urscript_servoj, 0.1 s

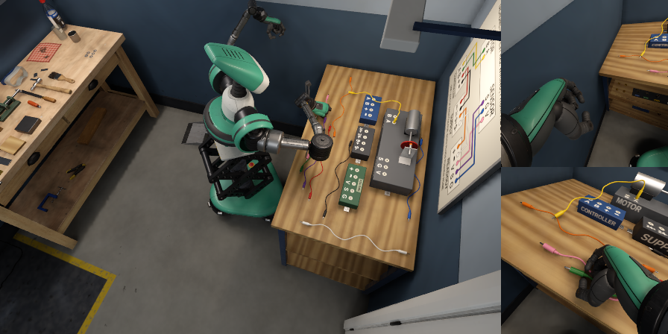R joints 97 37 -98 121 40 -84 129, 508 -30 -3, 18 33 -93, 86 -52 -2, 9, tips 17 30 107, 18 63 106, 7 43 75, -10 40 66, -21 39 59. L joints 24 65 35 116 85 -103 29, 422 392 218, 0 -34 -94, -100 -8 3, 9, tips 17 -30 106, 18 -64 108, 6 -43 74, -10 -40 66, -22 -39 60. Torso joints 182. Base. Camera -97 -999 1347, 7 50 -86, 94 -33 -11
servoj([1.6976, 0.6444, -1.7109, 2.1098, 0.6949, -1.4605, 2.2478]) # right
rq_move(232) # right
set_thumb([0.017, 0.030, 0.107]) # right
set_index([0.018, 0.063, 0.106]) # right
set_middle([0.007, 0.043, 0.075]) # right
set_ring([-0.010, 0.040, 0.066]) # right
set_little([-0.021, 0.039, 0.059]) # right
servoj([0.4104, 1.1272, 0.6175, 2.0210, 1.4818, -1.7928, 0.5124]) # left
rq_move(231) # left
set_thumb([0.017, -0.030, 0.106]) # left
set_index([0.018, -0.064, 0.108]) # left
set_middle([0.006, -0.043, 0.074]) # left
set_ring([-0.010, -0.040, 0.066]) # left
set_little([-0.022, -0.039, 0.060]) # left
set_torso([0.182])
set_base([0.000, 0.000, 0.0000])

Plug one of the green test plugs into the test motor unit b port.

servoj([1.6907, 0.6421, -1.7146, 2.1043, 0.6984, -1.4526, 2.2481]) # right
rq_move(249) # right
set_thumb([0.017, 0.035, 0.107]) # right
set_index([0.018, 0.060, 0.108]) # right
set_ring([-0.010, 0.040, 0.065]) # right
servoj([0.4122, 1.1298, 0.6148, 2.0175, 1.4829, -1.7911, 0.5115]) # left
set_middle([0.006, -0.043, 0.075]) # left
set_little([-0.021, -0.039, 0.060]) # left
set_base([0.000, 0.000, -0.0004])
